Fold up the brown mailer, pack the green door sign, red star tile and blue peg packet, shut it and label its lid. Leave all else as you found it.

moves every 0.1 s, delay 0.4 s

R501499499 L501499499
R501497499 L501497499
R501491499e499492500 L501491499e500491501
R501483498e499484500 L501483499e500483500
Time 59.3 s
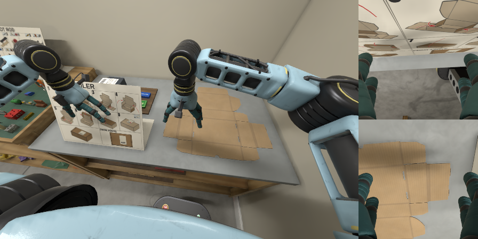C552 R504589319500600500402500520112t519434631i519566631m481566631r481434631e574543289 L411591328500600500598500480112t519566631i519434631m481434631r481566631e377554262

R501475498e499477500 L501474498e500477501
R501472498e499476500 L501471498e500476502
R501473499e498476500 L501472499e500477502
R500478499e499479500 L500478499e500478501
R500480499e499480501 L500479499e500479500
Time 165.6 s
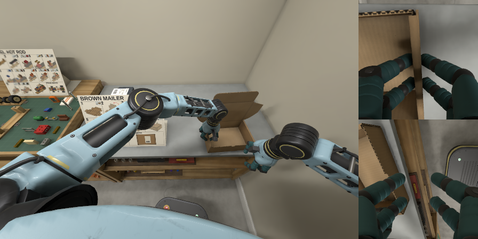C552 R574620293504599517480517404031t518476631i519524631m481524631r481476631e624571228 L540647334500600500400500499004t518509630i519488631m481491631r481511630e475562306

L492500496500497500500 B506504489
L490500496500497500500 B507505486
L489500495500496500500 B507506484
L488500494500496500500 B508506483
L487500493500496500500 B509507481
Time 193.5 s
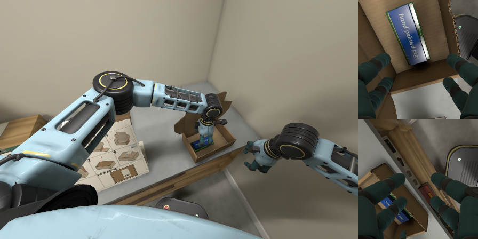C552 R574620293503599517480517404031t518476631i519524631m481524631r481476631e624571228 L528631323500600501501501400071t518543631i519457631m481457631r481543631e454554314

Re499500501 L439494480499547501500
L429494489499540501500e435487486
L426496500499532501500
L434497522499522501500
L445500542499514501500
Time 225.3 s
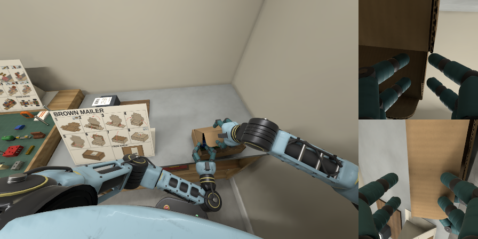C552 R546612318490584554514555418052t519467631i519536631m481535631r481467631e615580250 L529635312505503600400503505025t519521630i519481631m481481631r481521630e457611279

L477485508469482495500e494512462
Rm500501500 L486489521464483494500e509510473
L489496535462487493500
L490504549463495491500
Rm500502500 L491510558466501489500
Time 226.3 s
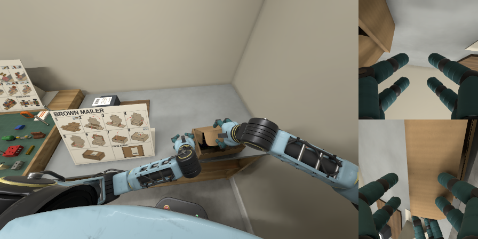C552 R546612318490584554514555417049t519467631i519533631m481532631r481467631e615580250 L505633325496569572402512484024t519520631i519480631m481480631r481520631e436617267

L534525540480511467500
L547525523487510462500
L551523508495507461500
L537515498500503472500
Rm500502500 L518507493
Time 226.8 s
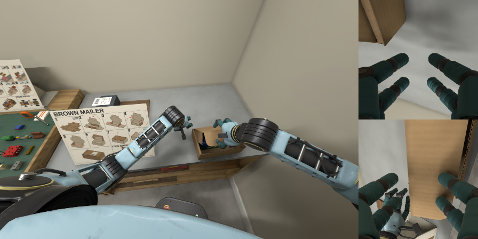C552 R546612318491584554514555417050t519467631i519533631m481533631r481467631e615580249 L508643351525588539407533485024t519520631i519480631m481480631r481520631e440612279

L505502490501500495500
L501501490
L500501493
hold
hold
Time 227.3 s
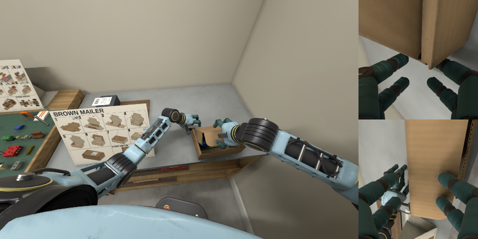C552 R546612317491584554514555417050t519467631i519533631m481533631r481467631e615580249 L526651356566571525429570488025t519520631i519480631m481480631r481520631e447612279

R500505500
R500509499
R500513499
R500514499
R500514499i500500501m500501501 Lt500500499
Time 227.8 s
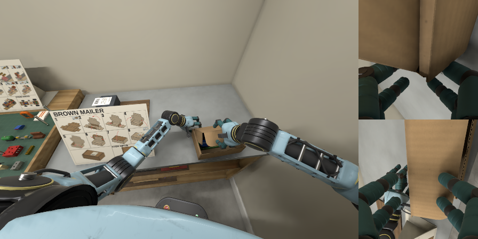C552 R546612317491584554514555417050t519467631i519533631m481534631r481467631e615580249 L527651354567570526430571488024t519520631i519480631m481480631r481520631e446613277

R500514499
R500514499
R500514500m500499500
R499513501500500500500i500499500
R499513502
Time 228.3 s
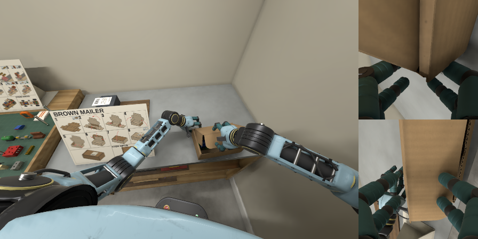C552 R546618317491584554514555417050t519467631i519533631m481534631r481467631e615581248 L527651354567570526430571489024t519520631i519480631m481480631r481520631e446613277

R499513502499500500500 Lt500500501
R499514502m500499500
R499514503
R499514503500500500500
R499513503499500500500m500499500
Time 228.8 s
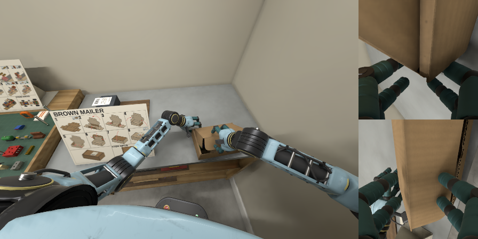C552 R546623317491584553514554417050t519467631i519533631m481534631r481467631e615583247 L527651354567570526430571489024t519520630i519480631m481480631r481520631e446613277

R499513503498500499500
R499513504497500499500
R499513504495500499500
R499513503494500499500i500499500
R500512501492500499500m500498500
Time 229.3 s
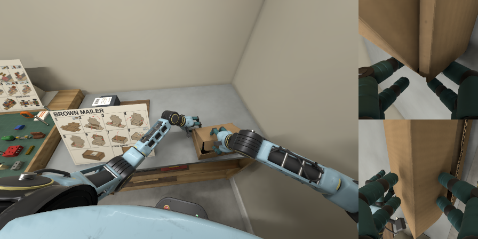C552 R546629318491585552514552416050t519467631i519533631m481534631r481467631e614584247 L527651354567570526430571489024t518520631i519480631m481480631r481520631e446613277

R500512498492501499500
R500511496492500498500
R500509496i500498499
R500505499497500499500t500503499i500495499m500495499r500505499
Rt500506499i500489498m500489498r500510498
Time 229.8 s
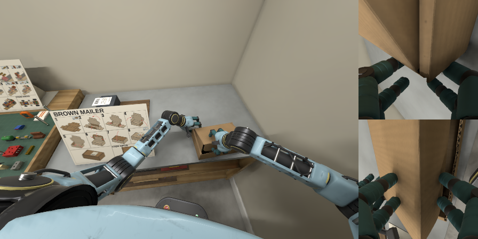C552 R546634318492590543515544412051t519466631i519534631m481534631r481466631e612586249 L527651354567570526430571489024t518520631i519480631m481480631r481520631e446613277

hold
Rr500509499
Ri500493499m500492499
Rm500493499
Ri500495500m500494500r500507500
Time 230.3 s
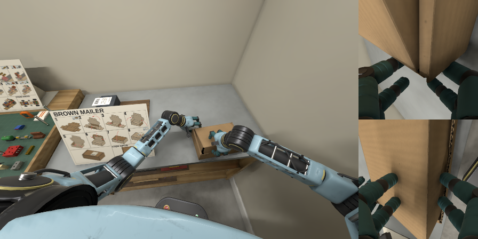C552 R546637317493592539516539409050t519467630i519533631m481534631r481467631e611586251 L527651354567570526430571489024t518520631i519480631m481480631r481520631e446613277

R500501498497500500500t500502500i500497500m500497500r500504500 Lt500501499
R500502497491500498500t500501500i500499500m500499500r500501500
R501502496485500497500t500498500i500501500m500501500r500498500
R500502495481500497500t500498500i500502500m500502500r500498500
R500504494482501497500
R500506494485500497500 Lt501500501
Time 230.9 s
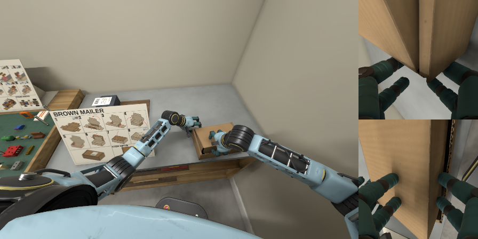C552 R546637317493593537516538409048t519468631i519532631m481533631r481468631e611586251 L527651354567570526430571488024t518520631i519480631m481480631r481520631e446613277

R501509494489500498500 L500499499
R501510494493500499500
R501511495 Lt500499500
R500511496498500499500 Lt499499500
R500510497t500502500r500503500
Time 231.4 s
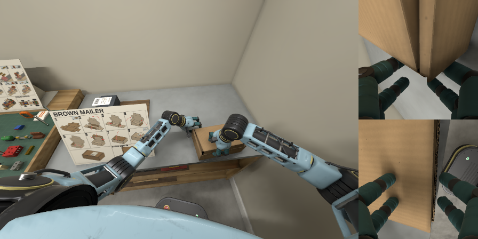C552 R546639314498599514517514402054t519464631i519534631m481535631r481464631e606586257 L527651353566570526430570488025t519521631i519480631m481480631r481520631e446613276

R500507498r500503500
Rr500504499
hold
hold
R499489499t500491500i500510500m500509500r500492500 L496491506t500510500i500490500m500491500r500509500
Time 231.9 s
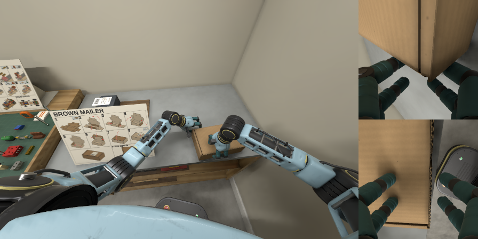C552 R547643313498600509517509402053t519465631i519534631m481535631r481463631e605587258 L527651354566570526430571488024t518520631i519480631m481480631r481520631e446613277

R500477501t500476500i500522500m500521500r500478501 L493480512499498501500m500490500
R503470507t500477500i500522500m500521500r500477501 L491465514497495503500m500492500r500508500
R507473514t500487499 L491454513495491505500
R512482521t500497500 L490444513493487507500
R514489527499500500500 L488440514492485509500e513482525
